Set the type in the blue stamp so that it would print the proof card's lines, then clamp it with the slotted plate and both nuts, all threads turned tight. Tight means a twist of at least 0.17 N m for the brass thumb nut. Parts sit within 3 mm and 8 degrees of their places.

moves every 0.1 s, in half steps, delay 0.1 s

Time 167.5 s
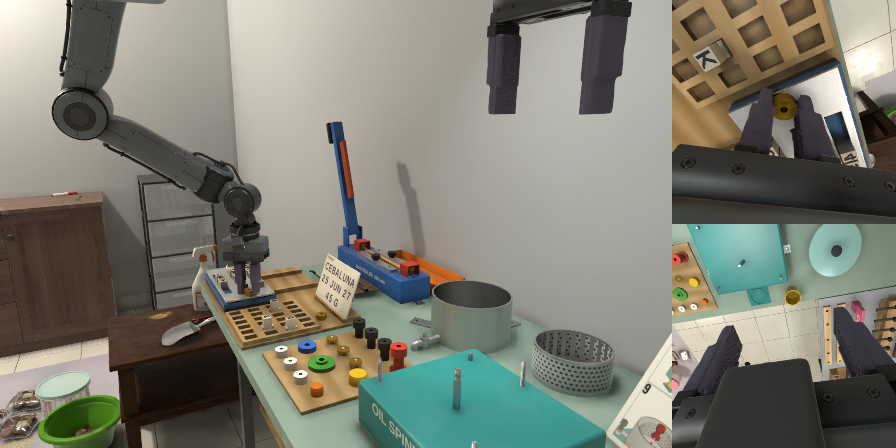C513 R550503363500600500543500410094e519388312 L449604515500600500404500528024e380499491

L502500500500608500500
L502500500500608500500
L502500500500608500500
L502500500500608500500
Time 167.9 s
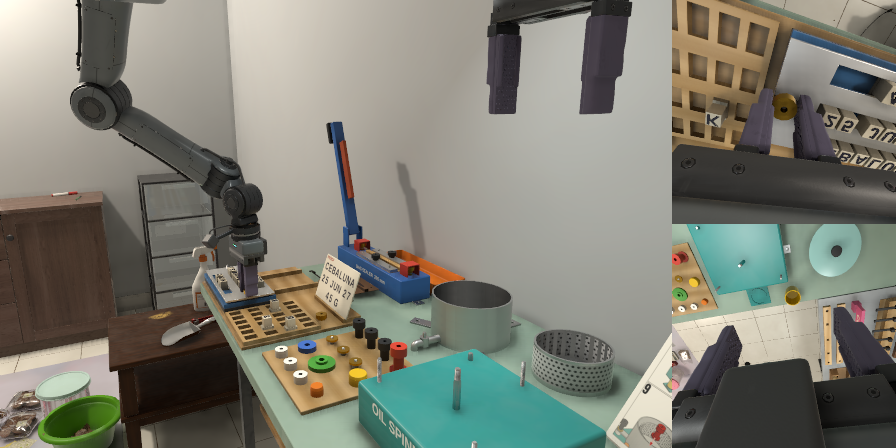C513 R550503363500600500543500410094e519388312 L449604515500600500457500590024e380494509

L502500500500608500500
L500500500500608500500
L500500500500610500500
L500500500500610500500
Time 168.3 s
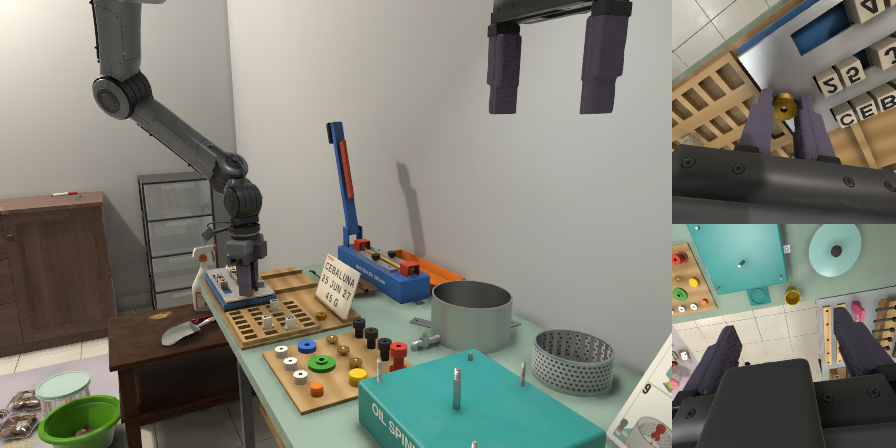C513 R550503363500600500543500410094e519388312 L449604515500600500539500592024e386489524

L500500500500608500500
L500500500500608500500
L500500500500608500500
L500500500500608500500
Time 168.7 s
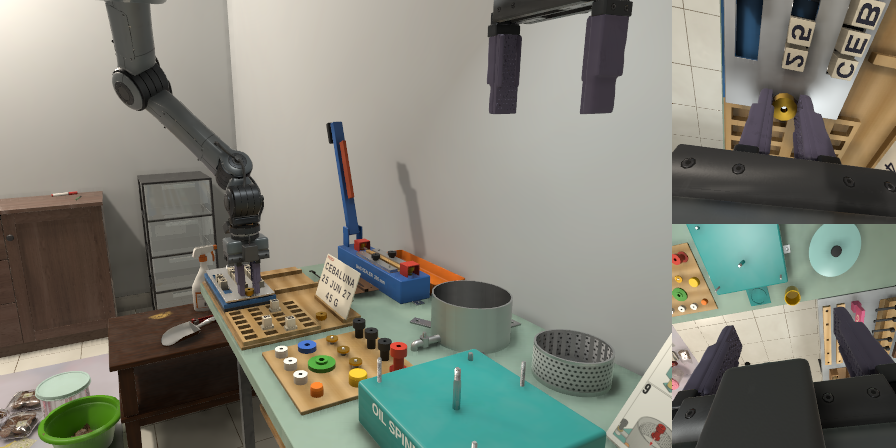C513 R550503363500600500543500410094e519388312 L449604515500600500594500533024e392484533

L500500500500610500500
L500500500500610500500
L500500500500610500500
L500500500500610500500
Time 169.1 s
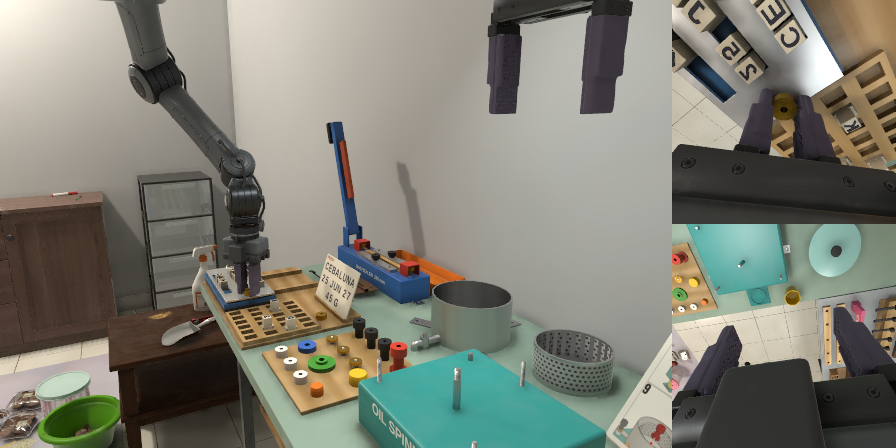C513 R550503363500600500543500410094e519388312 L449604515500600500588500452024e399481539

L500500500500608500500
L500500500500608500500
L500500500500610500500
L500500500500610500500
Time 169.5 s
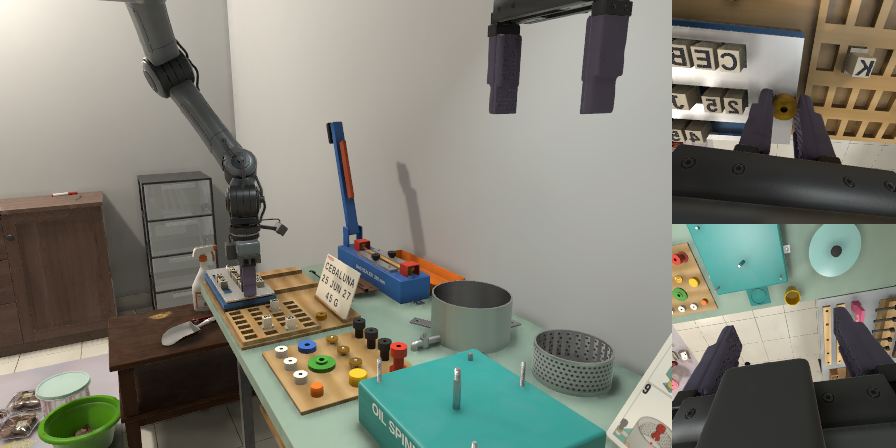C513 R550503363500600500543500410094e519388312 L449604515500600500523500403024e405477543

L500500500500608500500
L500500500500608500500
L500500500500602500500
L500500500500564500500
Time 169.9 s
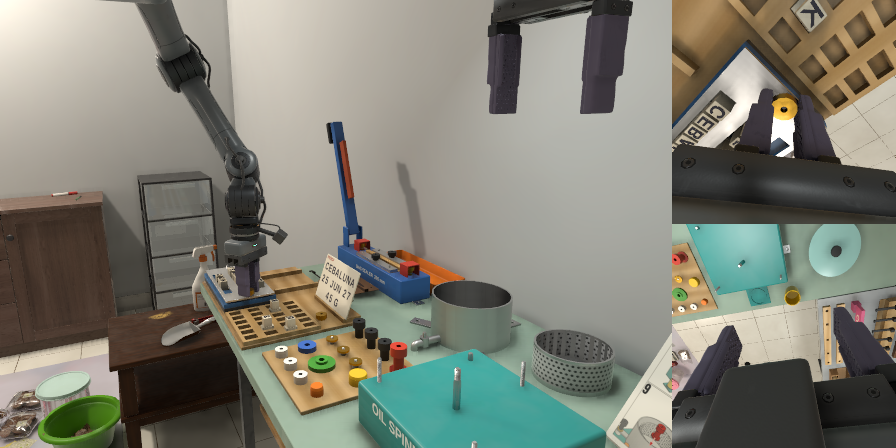C513 R550503363500600500543500410094e519388312 L449604515500600500444500417024e412475546

L500500500500522500500
hold
hold
L500500500500500500510
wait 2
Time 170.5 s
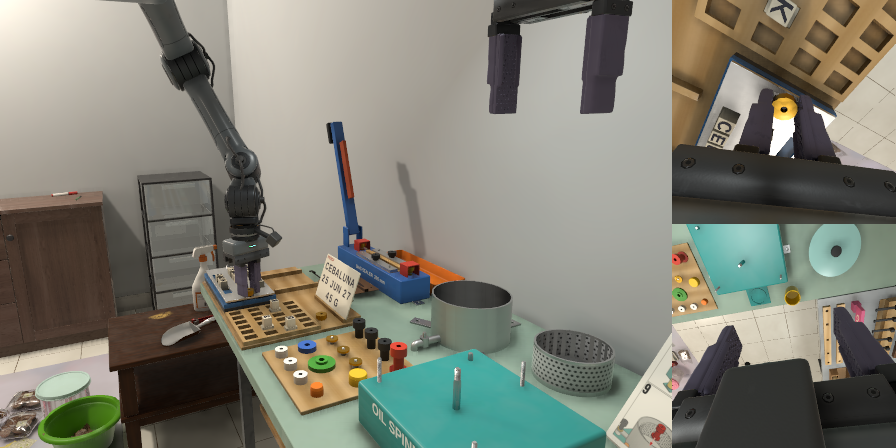C513 R550503363500600500543500410094e519388312 L449604515500600500430500429024e414474546

hold
L502500500500474500500
L502500500500430500500
L498500500500400500500
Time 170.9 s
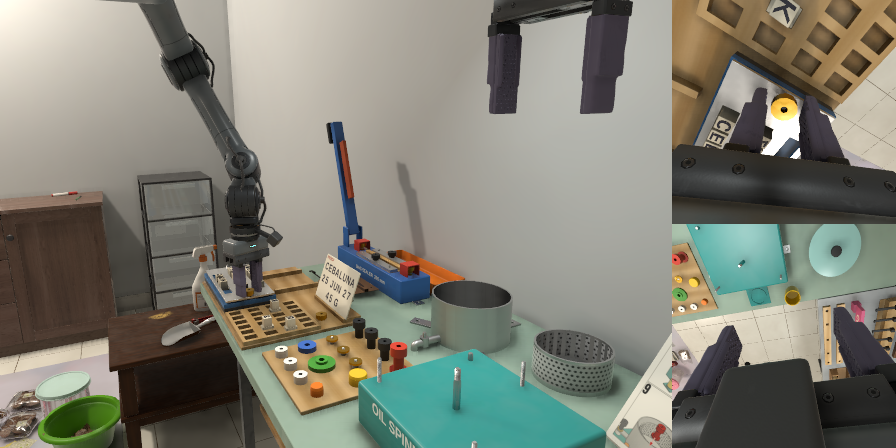C513 R550503363500600500543500410094e519388312 L449604515500600500435500424034e414474546

L498500500500392500500
L500500500500392500500
L500500500502390500500
L500500500500390500500
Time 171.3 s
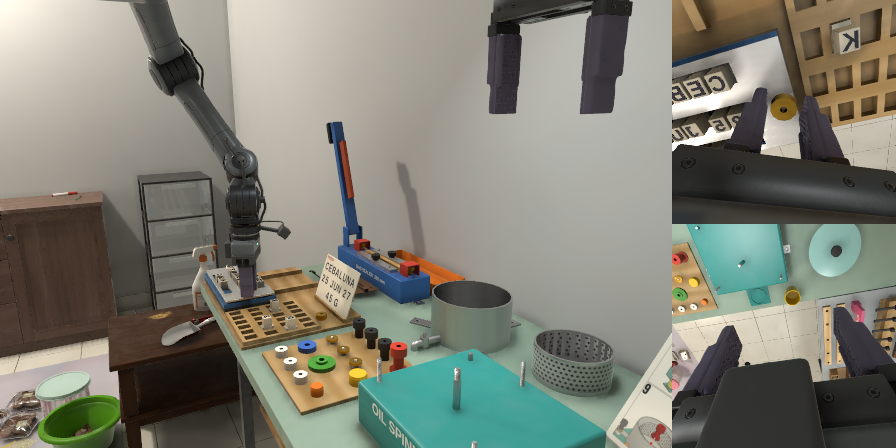C513 R550503363500600500543500410094e519388312 L449604515500600500509500400034e407477544

L500500500500392498500
L500500500500392500500
L500500498500390500500
L502500500500390500500
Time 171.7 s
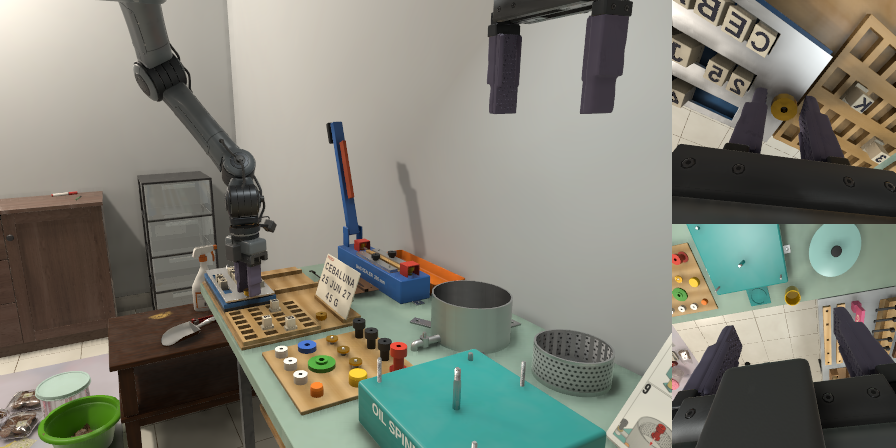C513 R550503363500600500543500410094e519388312 L449604515500600500580500440034e400480540

L500500500500392500500
L500500500500390500500e475514479
L500502500500390500500
L500500500500392500500
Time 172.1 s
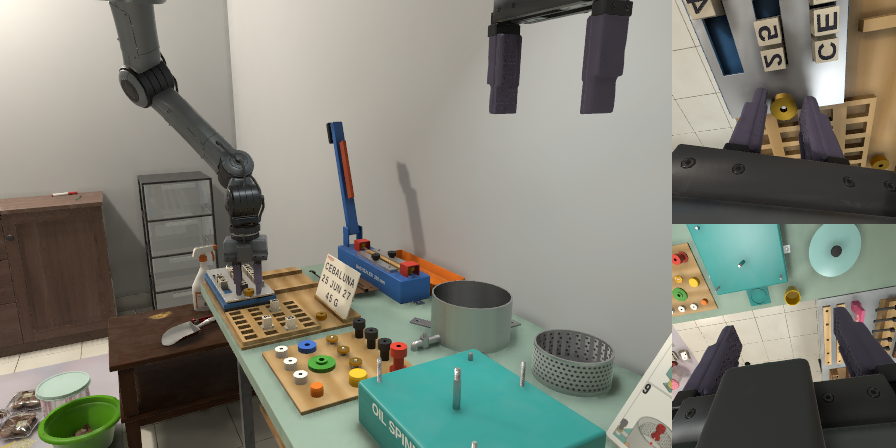C513 R550503363500600500543500410094e519388312 L449604515500600500598500520034e394483535

L498500500500392500500
L500500500500390500500
L502500500500390500500
L500500500500392500500
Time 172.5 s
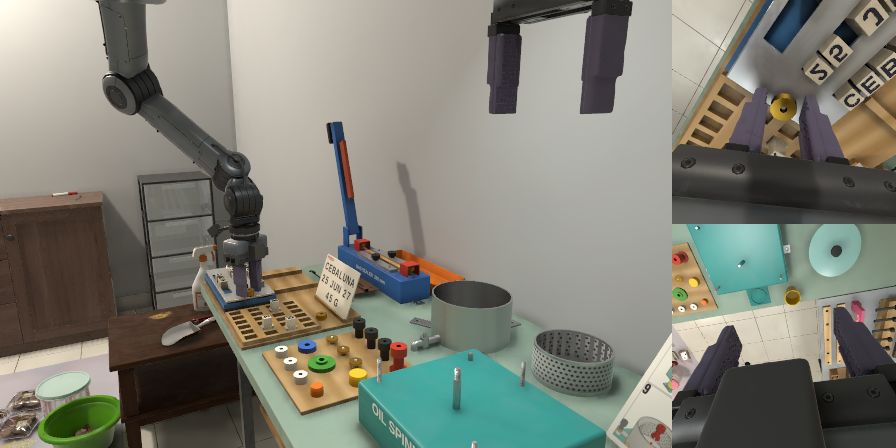C513 R550503363500600500543500410094e519388312 L449604515500600500551500586034e388487527

L500502500500392500500
L500500500500392500500
L500500498500392500500
L500500500500390500500
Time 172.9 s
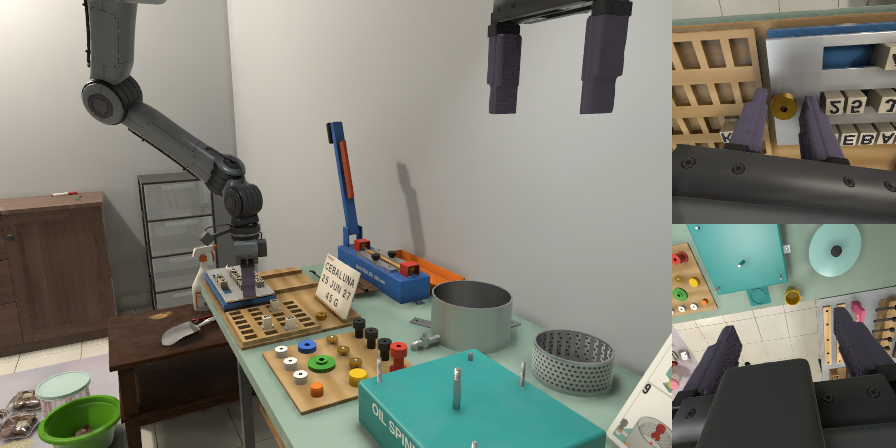C513 R550503363500600500543500410094e519388312 L449604515500600500470500596034e382492515

L500500500500390500500
L500500500502392500500
L500500500502392500500
L502500500500392500500
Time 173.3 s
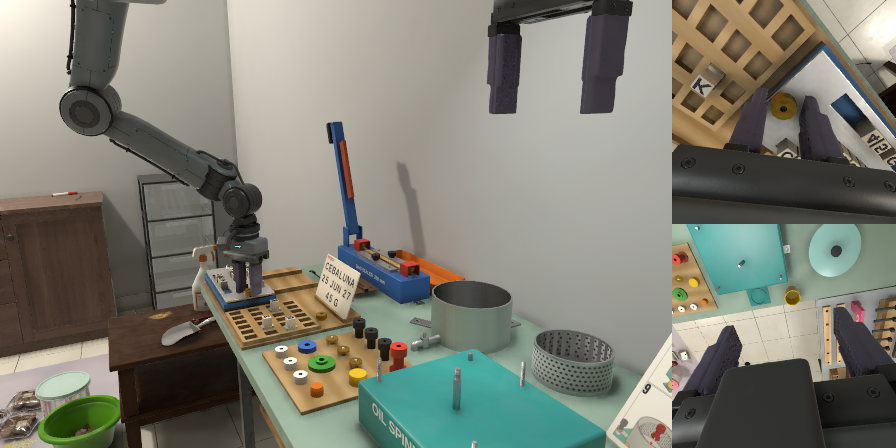C513 R550503363500600500543500410094e519388312 L449604515500600500409500541034e379497497

L502500500500392500500e516514421
L500500500500392500500
L500500502502392500500
L502500498502418500500
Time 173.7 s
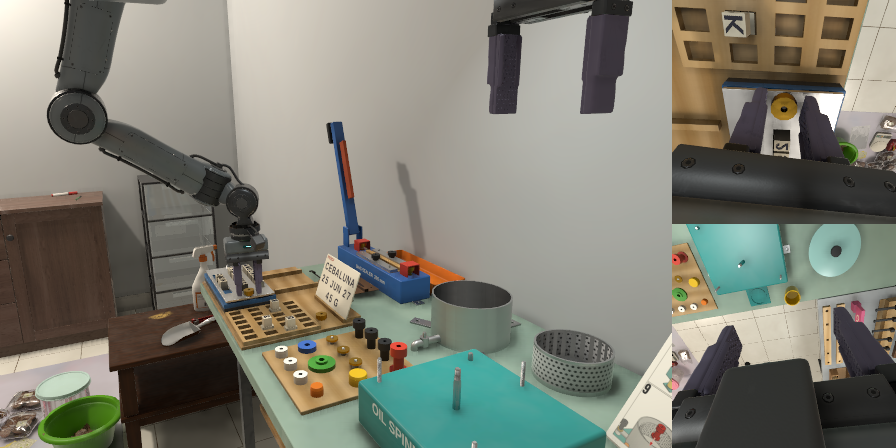C513 R550503363500600500543500410094e519388312 L449604515500600500408500460034e382501479

L502500500500462500500
hold
hold
L502500498500502500466
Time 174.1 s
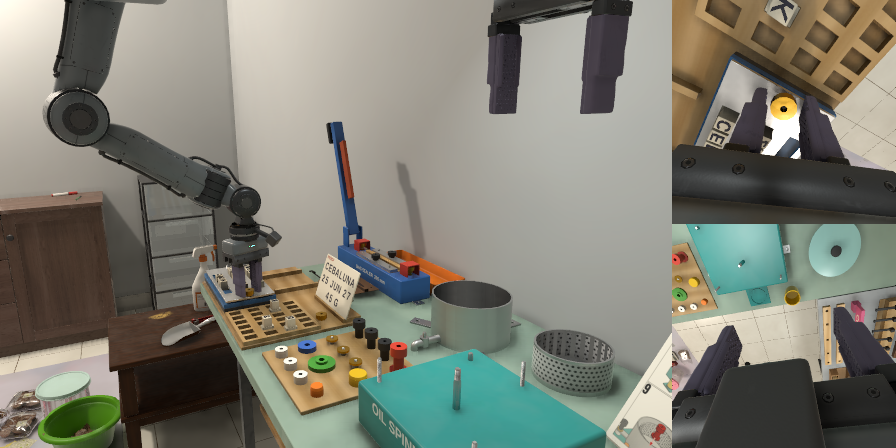C513 R550503363500600500543500410094e519388312 L449604515500600500430500428034e386501471

hold
L500500500
hold
hold
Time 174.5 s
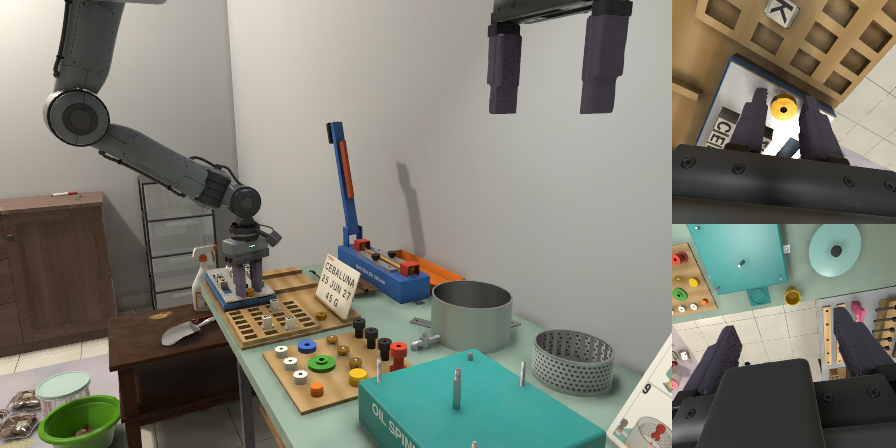C513 R550503363500600500543500410094e519388312 L449604515500600500430500429027e386501471

hold
hold
hold
L500500500502544500500
L500500500502590500500e469494568
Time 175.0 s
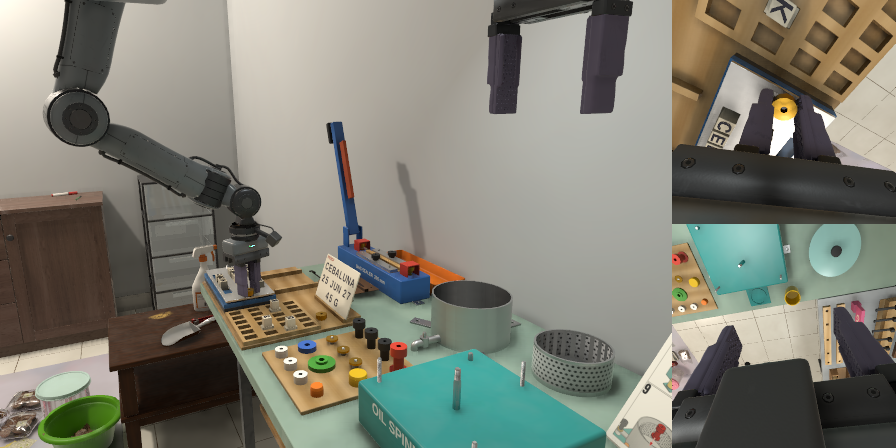C513 R550503363500600500543500410094e519388312 L449604515500600500427500432024e386501471

L500500500500604500500
L500500500500606500500
L500500500500606500500e484486587
L502500500502606500500
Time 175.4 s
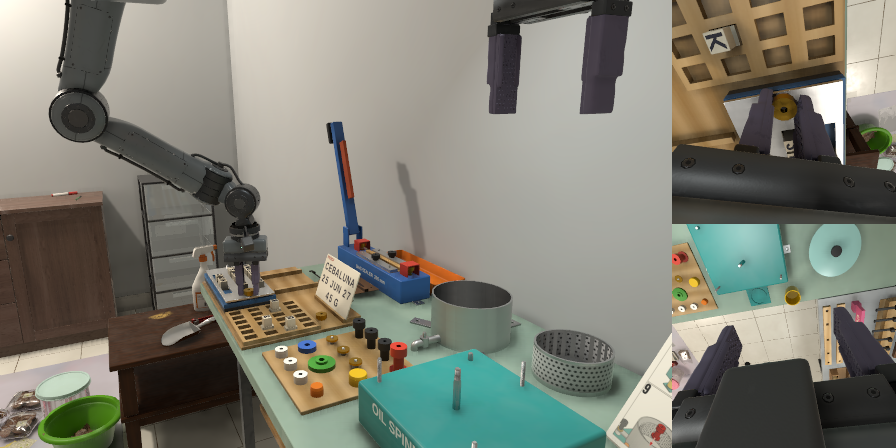C513 R550503363500600500543500410094e519388312 L449604515500600500400500505024e380500486

L502500500502604500500
L502500500500606500500
L502500500500606500500
L502500500500604500500
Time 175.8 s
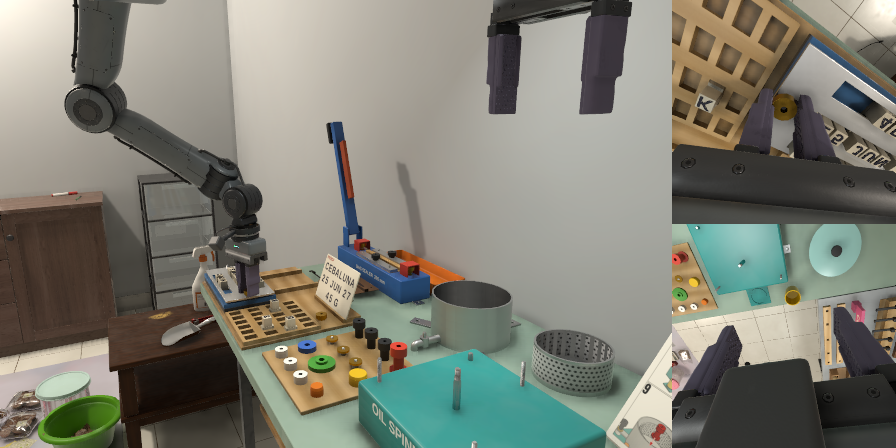C513 R550503363500600500543500410094e519388312 L449604515500600500434500576024e380496505

L502500500500604500500
L502500500500604500500
L502500500500604500500
L502500500500604500500
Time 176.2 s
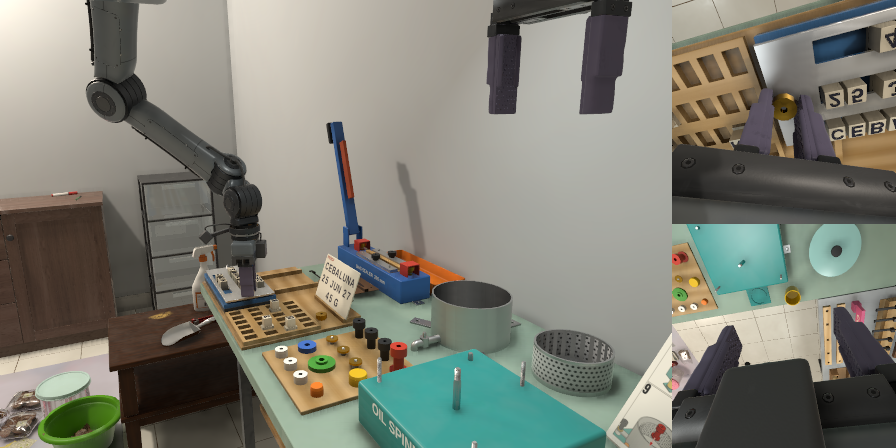C513 R550503363500600500543500410094e519388312 L449604515500600500509500600024e384491520

L502500500500604500500
L502500500500604500500
L502500500502604500500
L502500500502606500500
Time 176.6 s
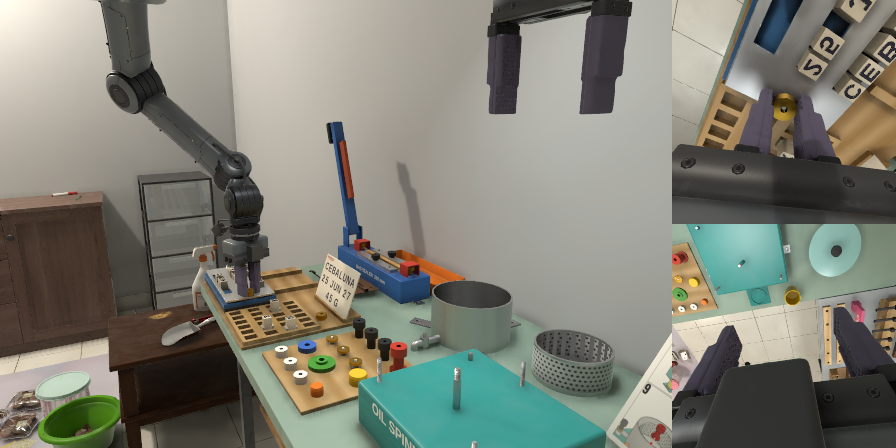C513 R550503363500600500543500410094e519388312 L449604515500600500578500563024e390486530

L502500500500606500500
L502500500500604500500
L500500500500604500500
L500500500500606500500
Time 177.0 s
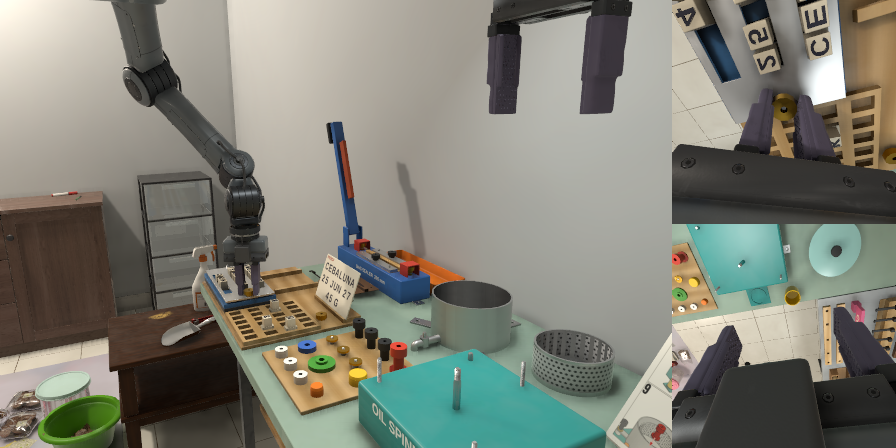C513 R550503363500600500543500410094e519388312 L449604515500600500599500488024e396482537

L500500500500606500500
L500500500500604500500
L500500500500604500500
L500500500500598500500
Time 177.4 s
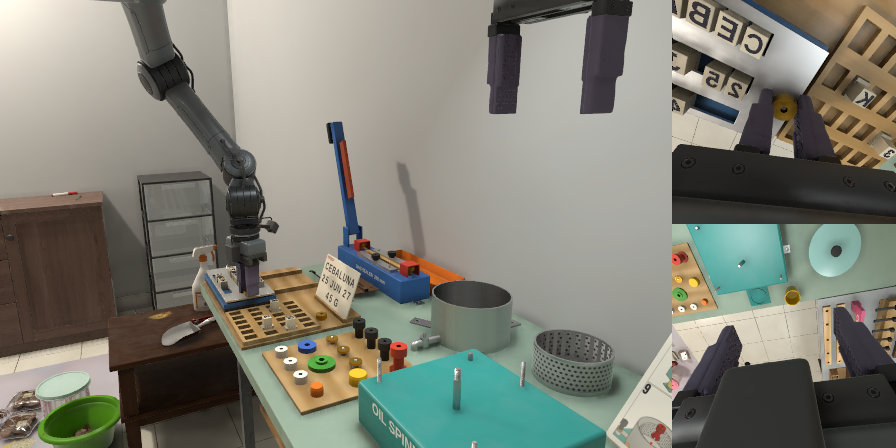C513 R550503363500600500543500410094e519388312 L449604515500600500560500420024e403479541

L500500500500560500500
L500500500500520500500
L500500500500504500500
hold
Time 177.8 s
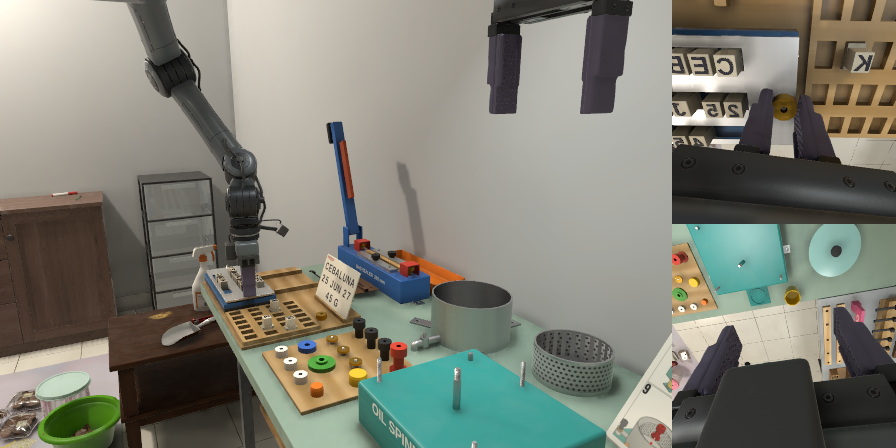C513 R550503363500600500543500410094e519388312 L449604515500600500526500404024e406477543

hold
L500500500500522500500
L500500500500546500500
L500500500500554500500
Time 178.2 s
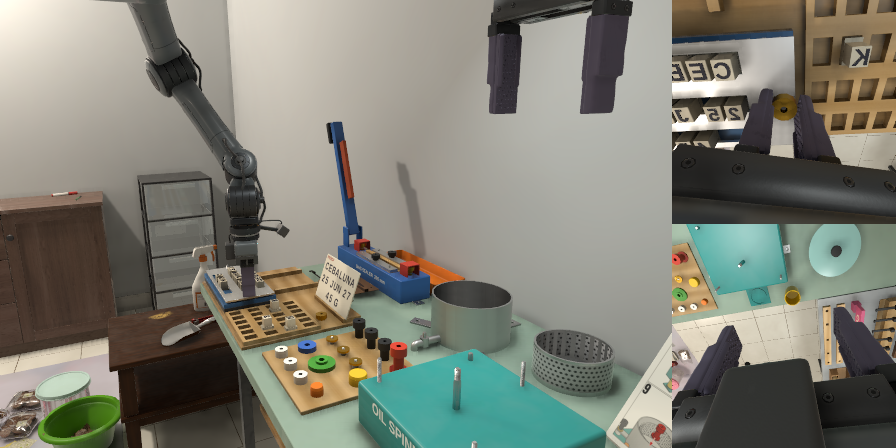C513 R550503363500600500543500410094e519388312 L449604515500600500514500401024e407477544

L500500500500554500500
L500500500500554500500
L500500500500554500500
L500500500500554500500
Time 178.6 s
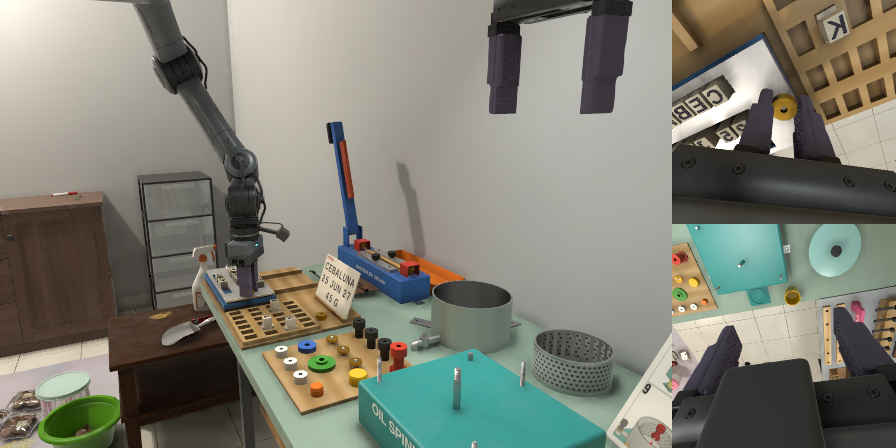C513 R550503363500600500543500410094e519388312 L449604515500600500473500404024e410475545

L500500500500556500500
L500500500500556500500
L500500500500556500500
L500500500500556500500
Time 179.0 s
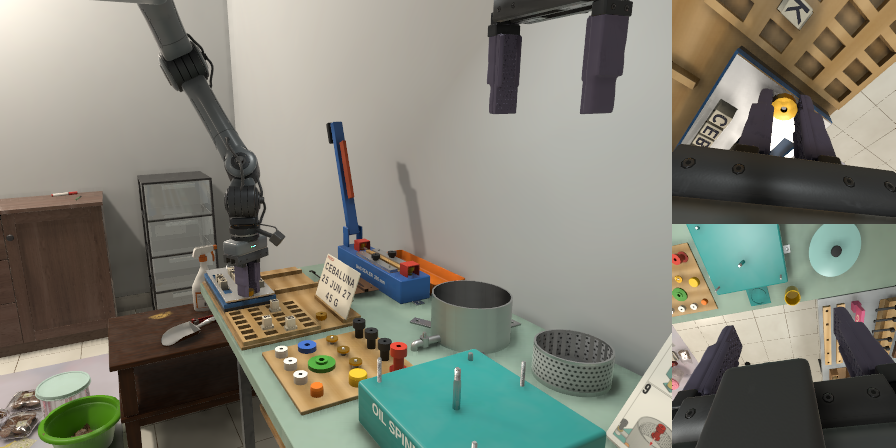C513 R550503363500600500543500410094e519388312 L449604515500600500436500423024e413474546

L500500500500552500500
L502500500500530500500
L502500500500510500500
hold
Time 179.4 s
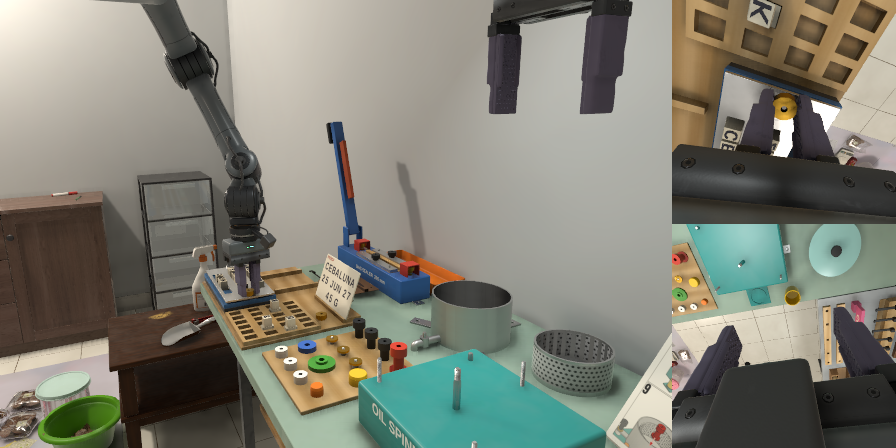C513 R550503363500600500543500410094e519388312 L449604515500600500417500444022e417473547

hold
L500500500500502500514
hold
hold
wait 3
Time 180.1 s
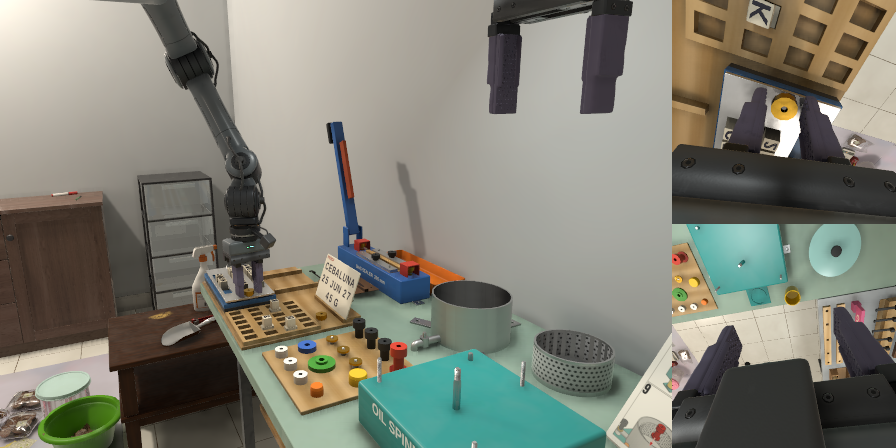C513 R550503363500600500543500410094e519388312 L449604515500600500417500445036e417473547

hold
hold
L500490500
L500480500
L500480500
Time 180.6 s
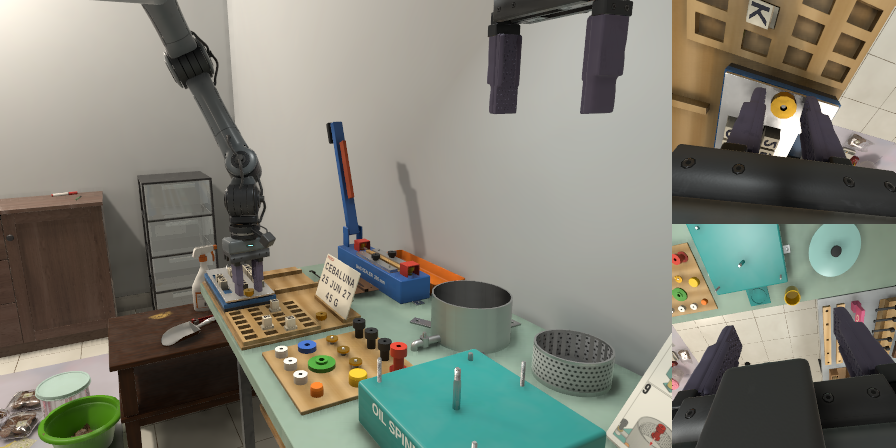C513 R550503363500600500543500410094e519388312 L449603515500600500416500445036e416472547

L500484500500498500504
L506486499500486500500
L511488496500468500500
L521492492500438500500
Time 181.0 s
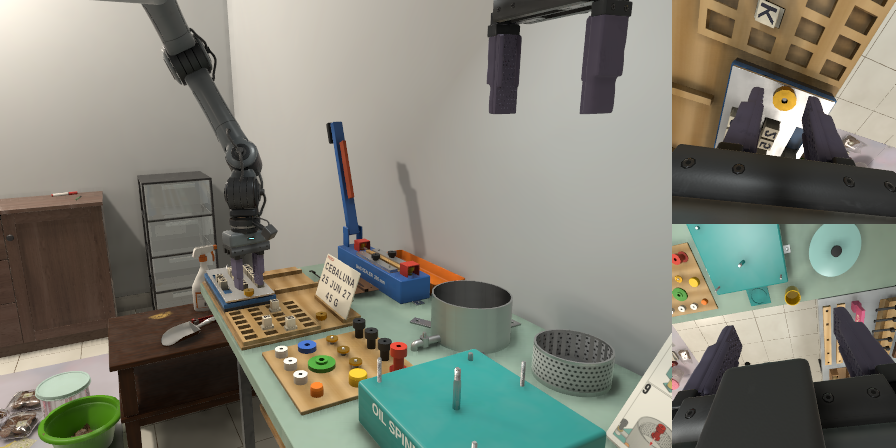C513 R550503363500600500543500410094e519388312 L450599514500600500424500435040e415470549

L526494488500414500500
L532496485500404500500
L532498485500400500500
L532500487500400500500
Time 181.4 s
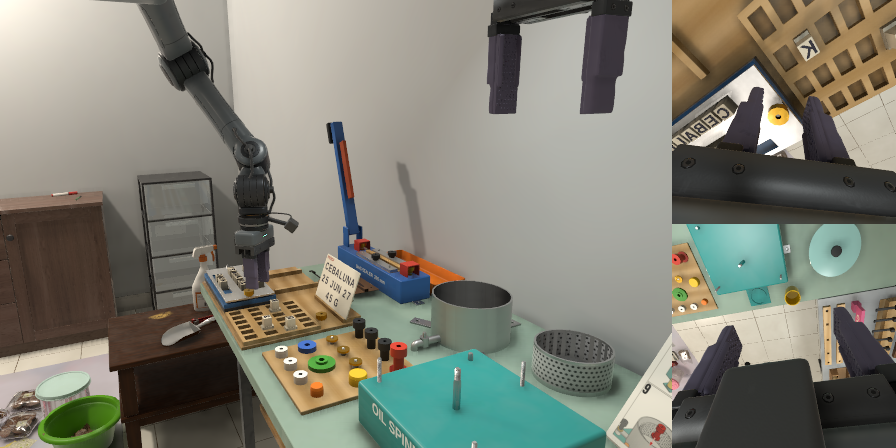C513 R550503363500600500543500410094e519388312 L456598512500600500474500403040e413473547

L532500485500402500500
L532500485500402500500
L532500487500400500500
L532500487500400500500
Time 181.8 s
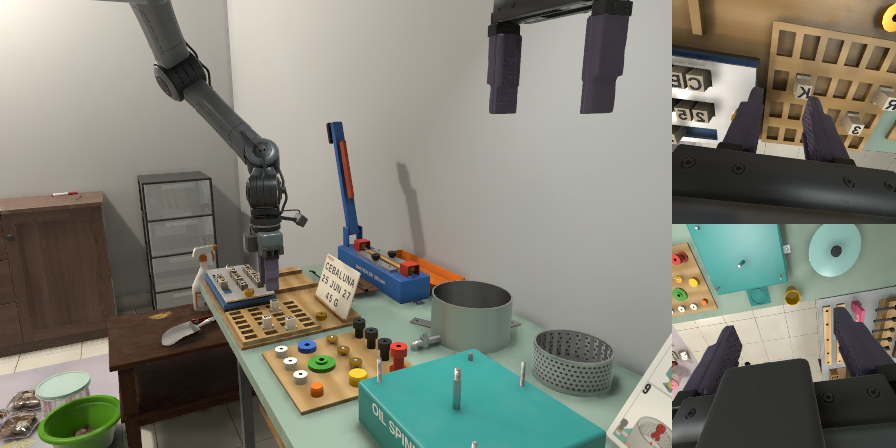C513 R550503363500600500543500410094e519388312 L464598508500600500556500417040e412481540

L532500485500402500500
L530500486500402500500
L532500487500402500500
L532500487500400500500
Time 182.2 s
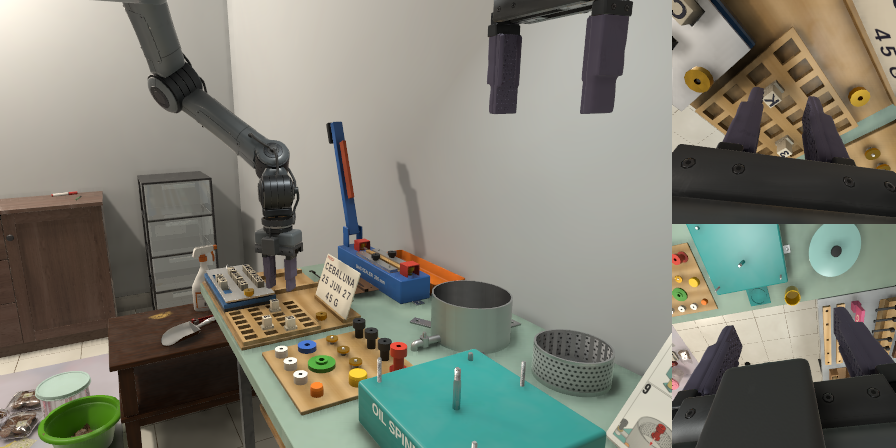C513 R550503363500600500543500410094e519388312 L470598506500600500595500469040e411486535

L532500487500400500500
L530502488500402500500
L532500485500402500500
L532500485500402500500
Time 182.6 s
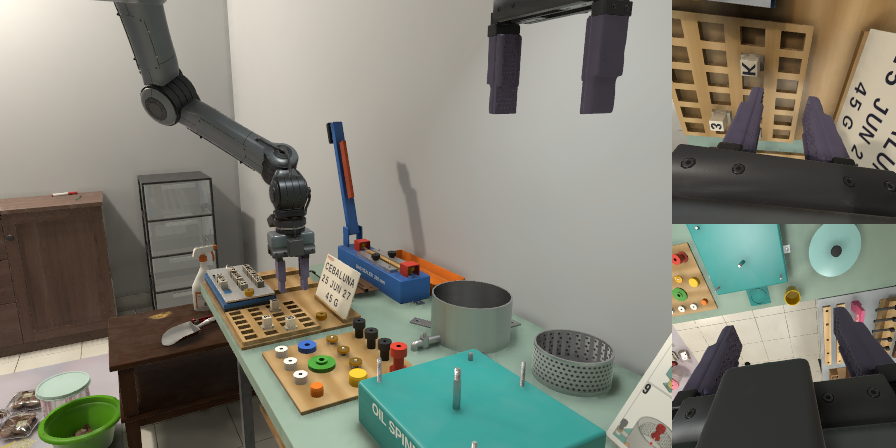C513 R550503363500600500543500410094e519388312 L477598503500600500590500544040e410493525

L532500485502402500500
L532500487502402500500
L532500487500402500500
L532500487500402500500
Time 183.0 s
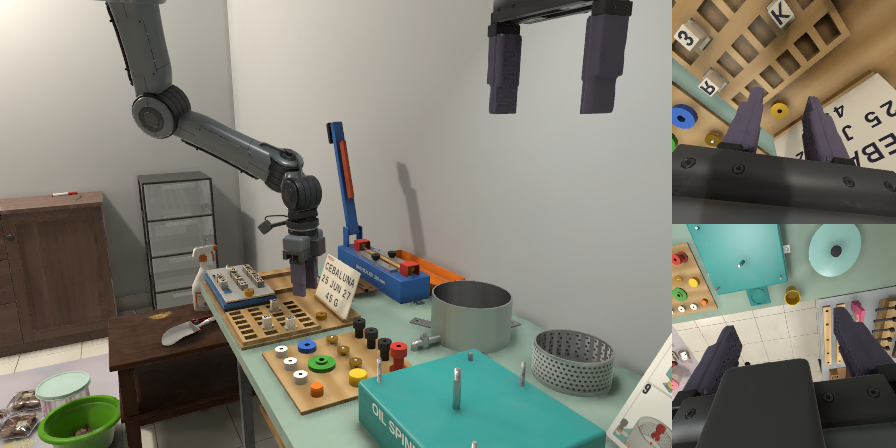C513 R550503363500600500543500410094e519388312 L485598499500600500526500596040e410501509

L530502486500404500500
L528508488500414500500
L523516491502430500500
L515526495502460500500
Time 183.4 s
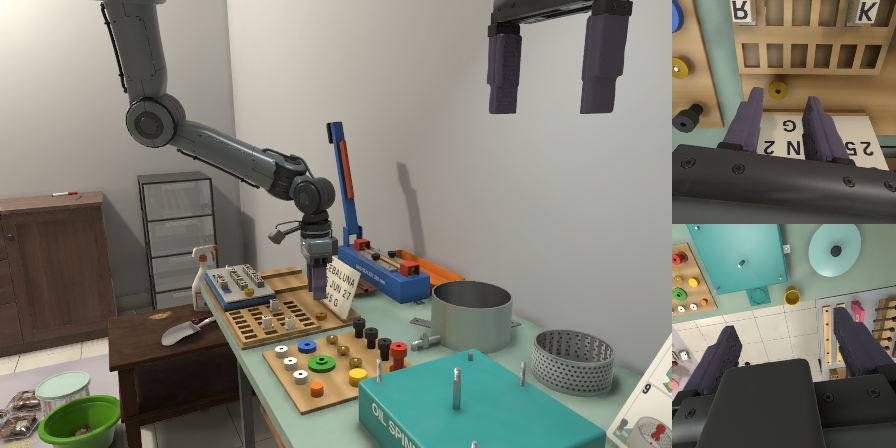C513 R550503363500600500543500410094e519388312 L490599497500600500468500595040e412504499

L505536497
L504532501
L502522502
L500510500
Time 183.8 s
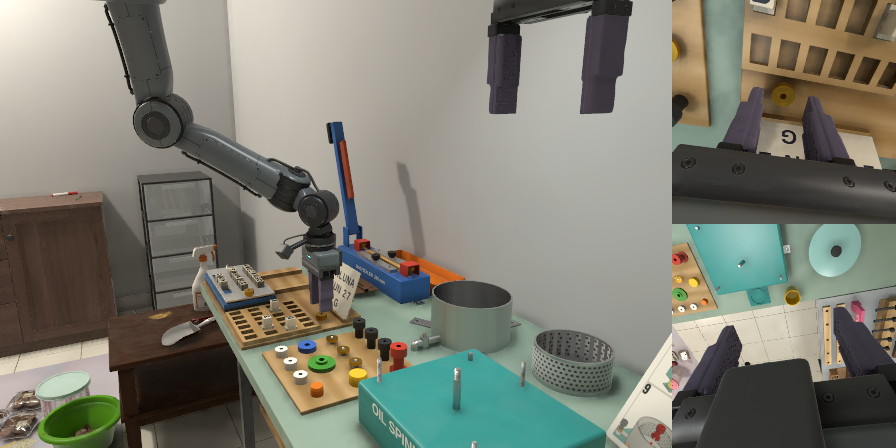C513 R550503363500600500543500410094e519388312 L492606496499600500457500590040e416504497

hold
hold
L500512498500500498500
L500524498
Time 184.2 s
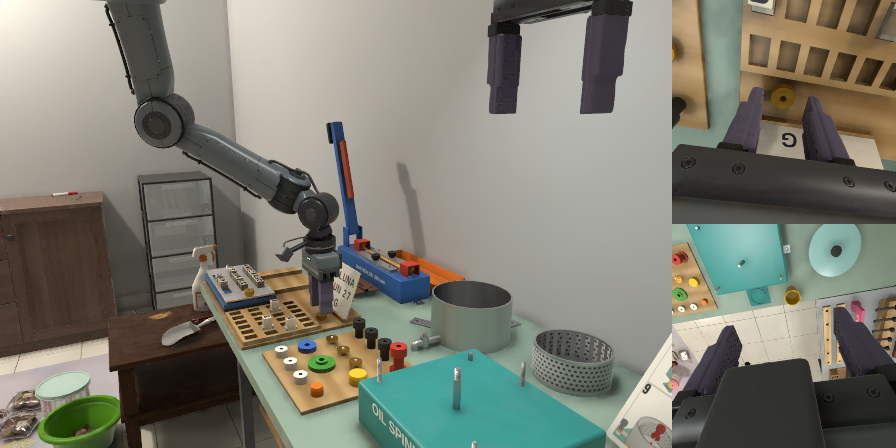C513 R550503363500600500543500410094e519388312 L492607496500600500457500590040e417504497

L500522498
L500514500500500500476
L500508500
hold
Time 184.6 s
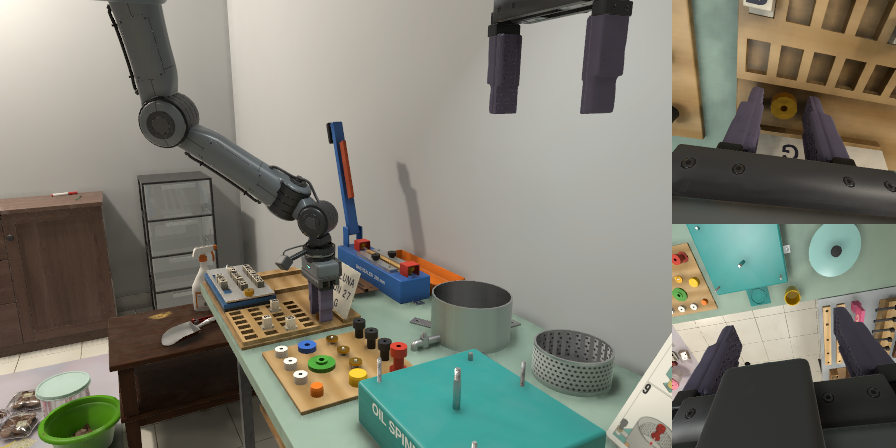C513 R550503363500600500543500410094e519388312 L492611496500600500457500590040e419504497

hold
hold
hold
hold
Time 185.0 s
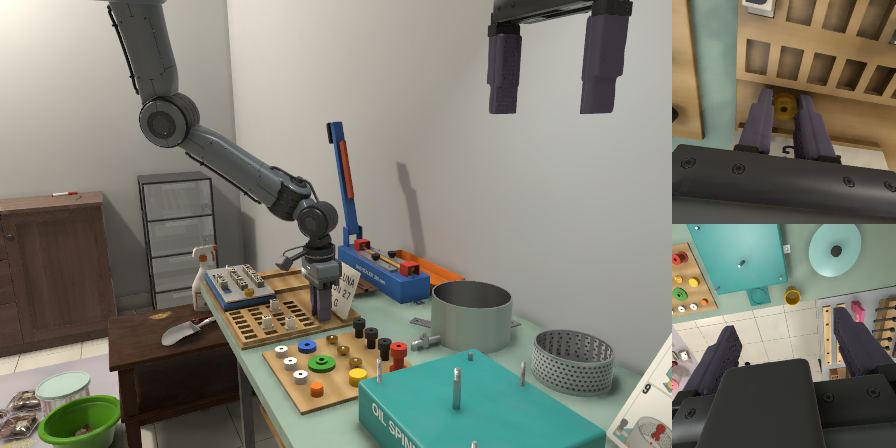C513 R550503363500600500543500410094e519388312 L492611496500600500457500590024e419504497

hold
L500496500500500500492
L500484500
L500470500e483498508
L500456500
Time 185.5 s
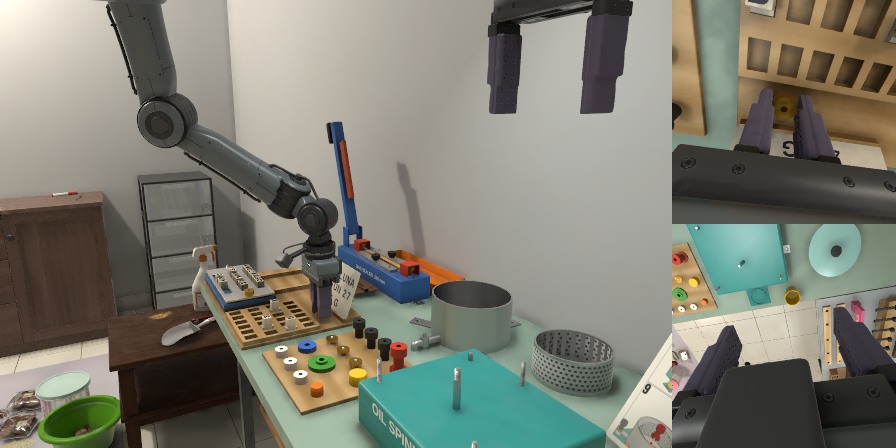C513 R550503363500600500543500410094e519388312 L492608496501600500457500590024e417504498

L497448503500498500500
L488454511500488500500
L475468526500476500500
L455482548500454500500
